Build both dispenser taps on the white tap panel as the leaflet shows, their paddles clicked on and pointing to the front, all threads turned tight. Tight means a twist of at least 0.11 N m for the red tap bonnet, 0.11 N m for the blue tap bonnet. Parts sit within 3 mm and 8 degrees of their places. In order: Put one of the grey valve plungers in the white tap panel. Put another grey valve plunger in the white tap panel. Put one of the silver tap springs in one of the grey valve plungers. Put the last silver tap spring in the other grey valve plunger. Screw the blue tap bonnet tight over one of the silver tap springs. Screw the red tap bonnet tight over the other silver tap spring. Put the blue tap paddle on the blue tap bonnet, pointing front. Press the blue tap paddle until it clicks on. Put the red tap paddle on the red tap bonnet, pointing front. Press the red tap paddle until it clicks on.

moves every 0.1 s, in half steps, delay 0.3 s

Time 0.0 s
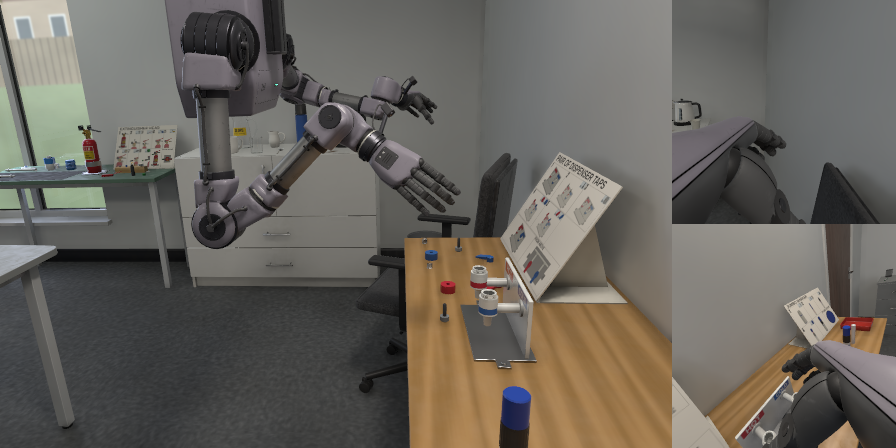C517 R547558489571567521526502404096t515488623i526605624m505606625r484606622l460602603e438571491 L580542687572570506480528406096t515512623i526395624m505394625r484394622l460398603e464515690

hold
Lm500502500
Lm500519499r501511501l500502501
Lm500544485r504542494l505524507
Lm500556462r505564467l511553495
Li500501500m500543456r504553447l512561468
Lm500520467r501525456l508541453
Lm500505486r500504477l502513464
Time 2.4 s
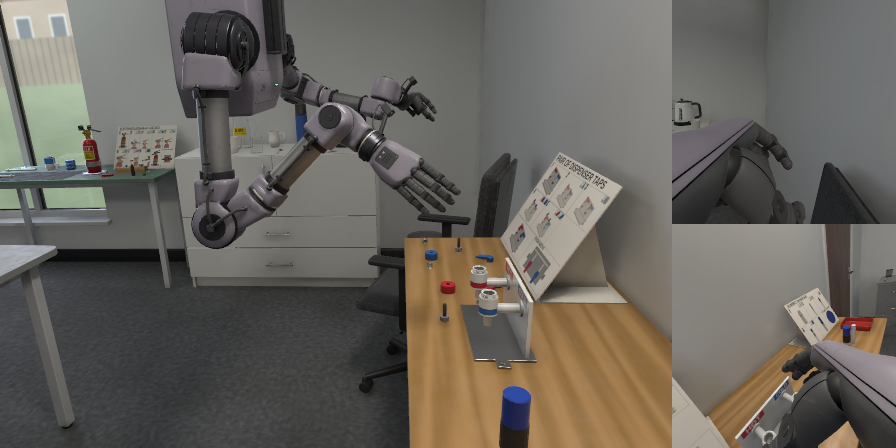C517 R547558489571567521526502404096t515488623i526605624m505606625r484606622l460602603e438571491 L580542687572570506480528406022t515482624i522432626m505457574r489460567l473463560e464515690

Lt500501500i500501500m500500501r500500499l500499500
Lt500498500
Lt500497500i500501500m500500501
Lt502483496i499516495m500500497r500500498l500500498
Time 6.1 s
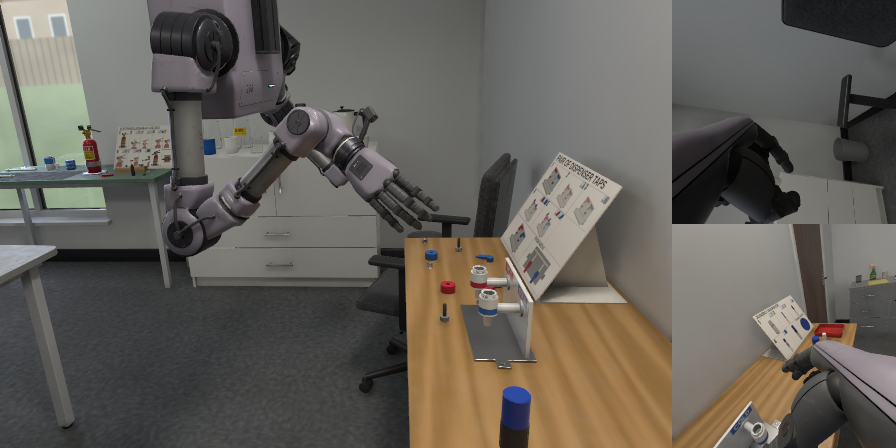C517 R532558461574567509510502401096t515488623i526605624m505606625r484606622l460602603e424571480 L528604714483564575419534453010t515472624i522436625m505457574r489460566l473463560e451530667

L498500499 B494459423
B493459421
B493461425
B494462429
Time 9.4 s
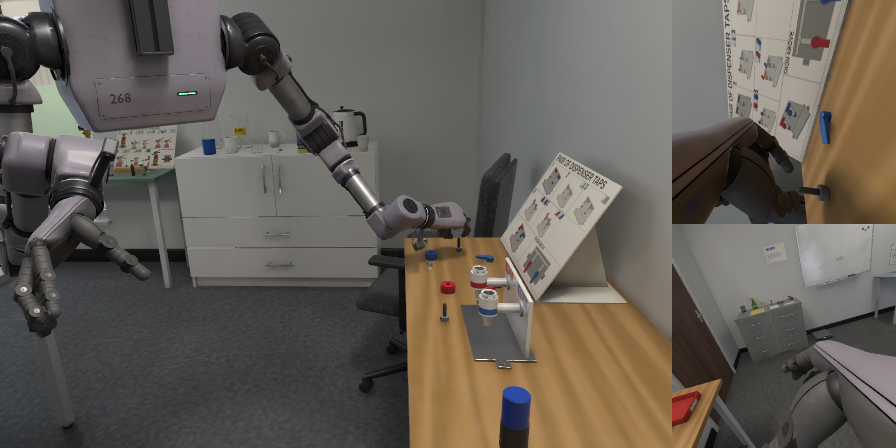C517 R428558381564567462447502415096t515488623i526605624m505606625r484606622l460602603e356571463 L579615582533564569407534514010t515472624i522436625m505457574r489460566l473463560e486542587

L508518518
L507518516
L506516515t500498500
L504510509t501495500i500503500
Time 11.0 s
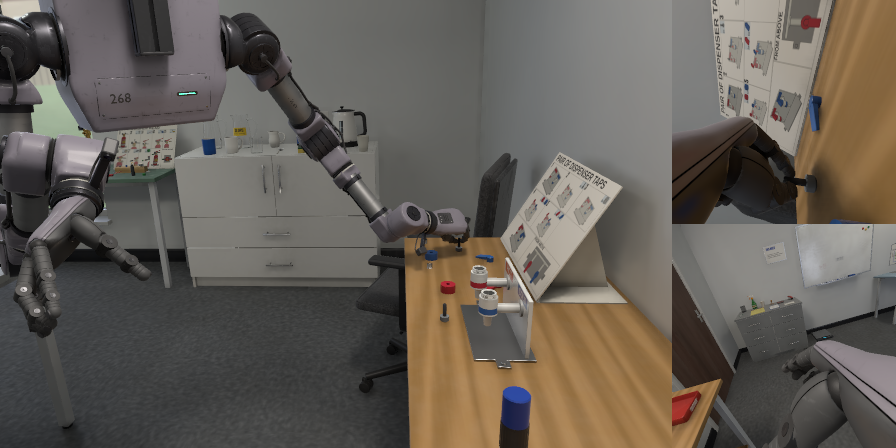C517 R428558381564567462447502415096t515488623i526605624m505606625r484606622l460602603e356571463 L582621588533564569407534514000t515462625i521443626m505457574r489460566l473463560e486545583

L494446460501502498500m500500498r500500498
L490436431501506498500
L486438405500508500500
L486446392500512500500
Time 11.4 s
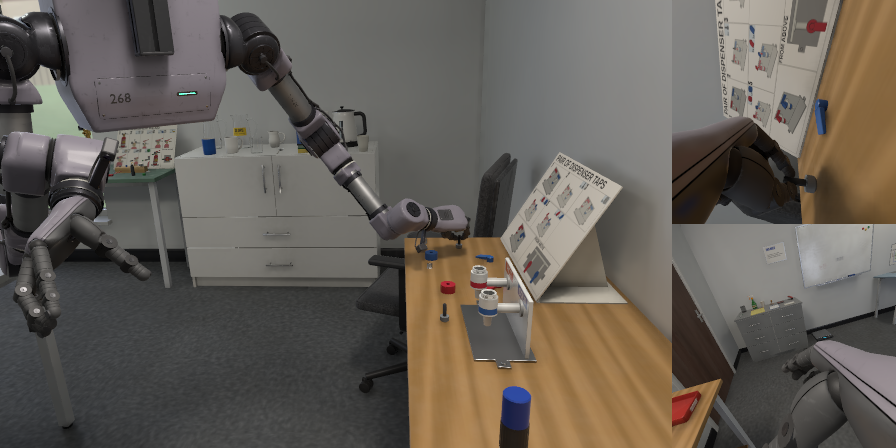C517 R428558381564567462447502415096t515488623i526605624m505606625r484606622l460602603e356571463 L582617586533564569407534514000t515462624i521443626m505457572r489460564l473462558e487542586

L486452385500516500500
L484458384502518501500
L482462383502518501500
L481464380500520500500
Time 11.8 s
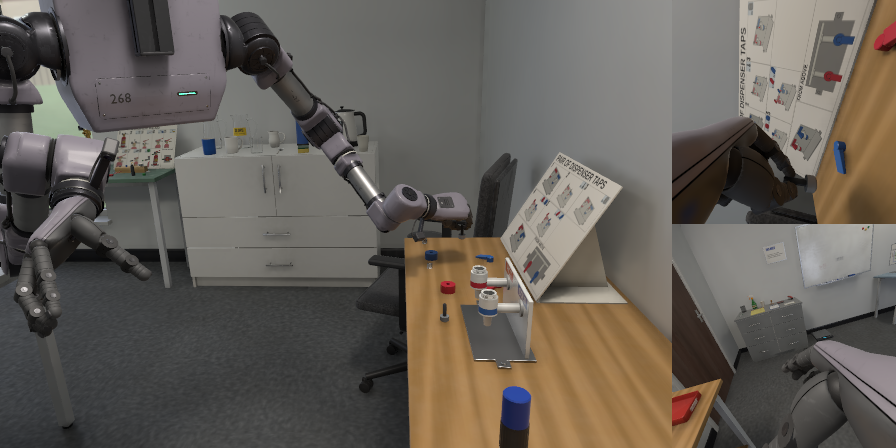C517 R428558381564567462447502415096t515488623i526605624m505606625r484606622l460602603e356571463 L579604567538564566408534520000t515462625i521443626m505457571r489460562l473462557e488538589

L484470384498522499500
L484472384500522500500
L485474382500522500500
L485474378498522499500
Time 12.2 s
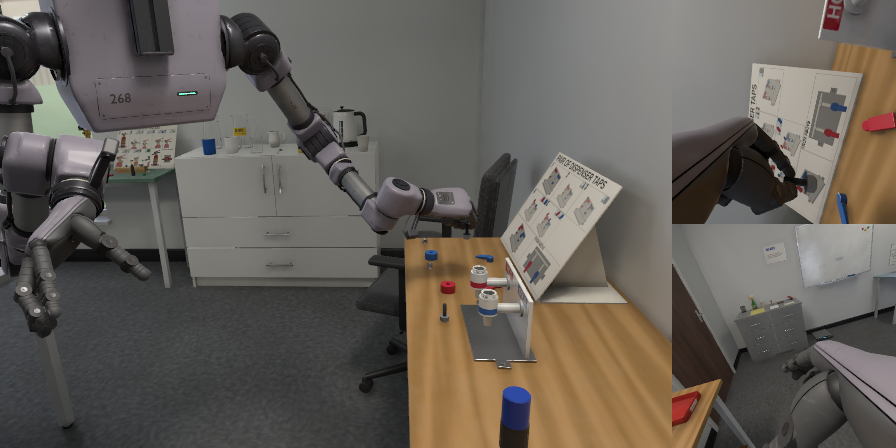C517 R428558381564567462447502415096t515488623i526605624m505606625r484606622l460602603e356571463 L575595540547564561412534533000t515462625i521443626m505457570r489460562l473462557e485547582

L485476378500520500500
L483478381500518500500
L484478379498516499500
L484480379498514499500
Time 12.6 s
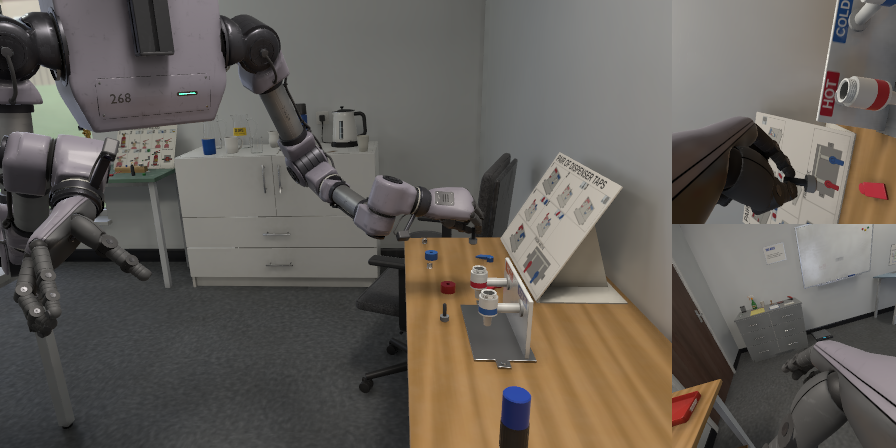C517 R428558381564567462447502415096t515488623i526605624m505606625r484606622l460602603e356571463 L572589513557564552419534547000t515462625i521443626m505457570r489460562l473462557e478560566

L485486378500510500500
L486492380500506500500
L486504397
L489518416
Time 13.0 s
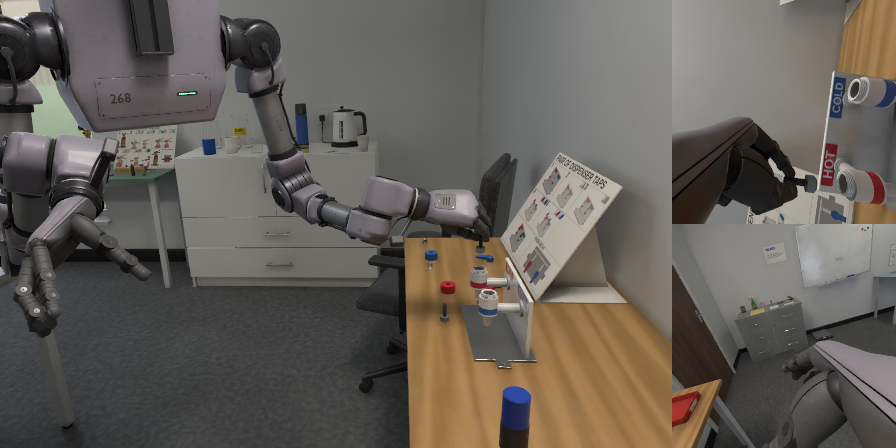C517 R428558381564567462447502415096t515488623i526605624m505606625r484606622l460602603e356571463 L569584486563564545425534556000t515462625i521443626m505457570r489460562l473462557e470570542

L495530447
L497534476
L499522493
L498508499
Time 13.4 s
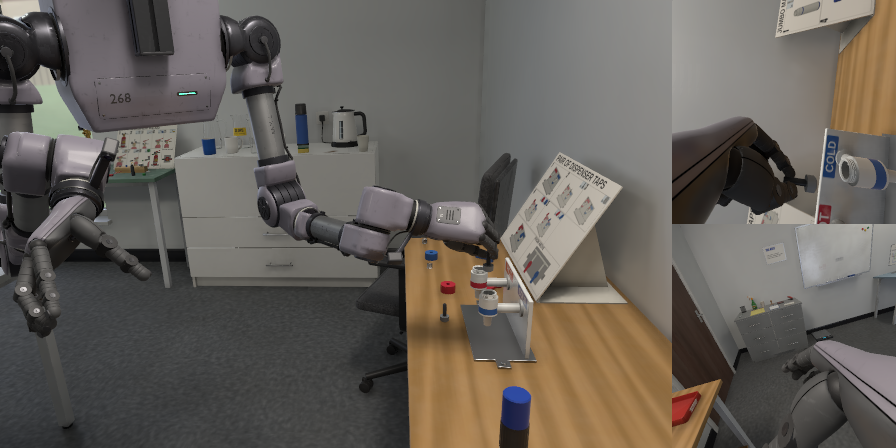C517 R428558381564567461447502415096t515488623i526605624m505606625r484606622l460602603e356571463 L566585463564564544426534558000t515462625i521443626m505457570r489460562l473462557e466571518

hold
hold
hold
hold
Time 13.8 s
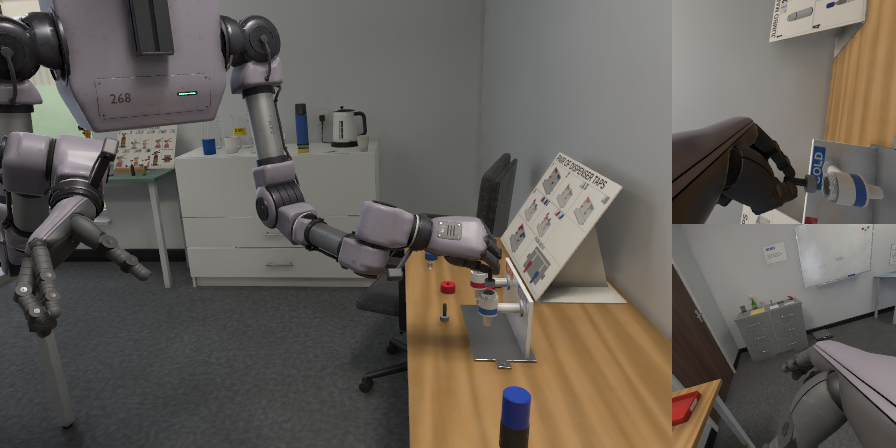C517 R428558381564567462447502415096t515488623i526605624m505606625r484606622l460602603e356571463 L565589459564564543426534558000t515462625i521443626m505457570r489460562l473462557e466570516

L500506500499500502500
L500512500497500501500
L500516500
L499518502
L500518500
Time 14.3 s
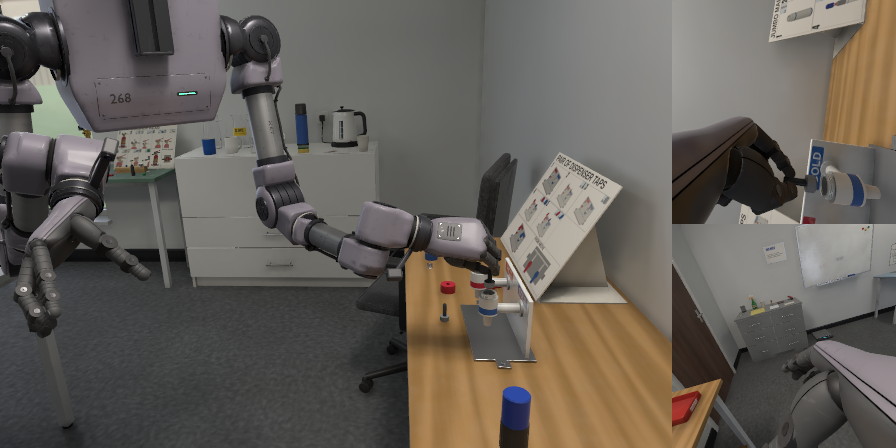C517 R428558381564567462447502415096t515488623i526605624m505606625r484606622l460602603e356571463 L565590459563565543426534558000t515462625i521443626m505457570r489460562l473462557e466570516

L500518500
L500518500
L500516500t500497499i500503499
L500510500t500499500i500501500
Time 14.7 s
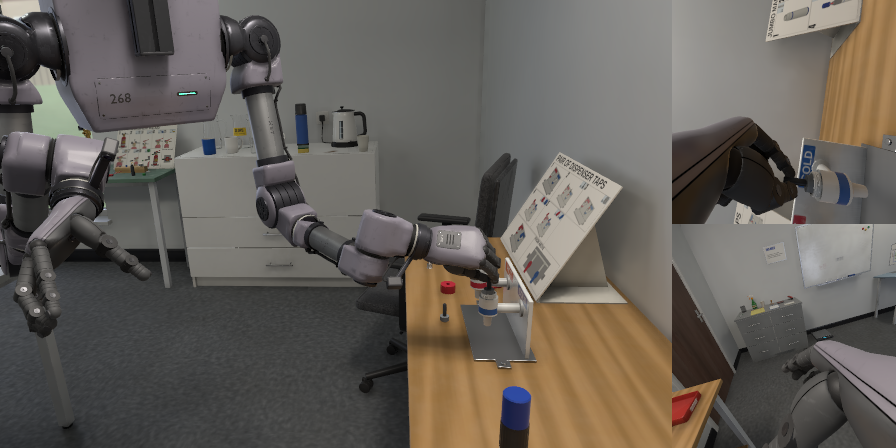C517 R428558381564567462447502415096t515488623i526605624m505606625r484606622l460602603e356571463 L565594460563565542426535558000t515462625i521443626m505457570r489460562l473462557e466570516

L500504500t500501500i500499500
hold
Lt500501500i500499500
Lt500501500i500499500
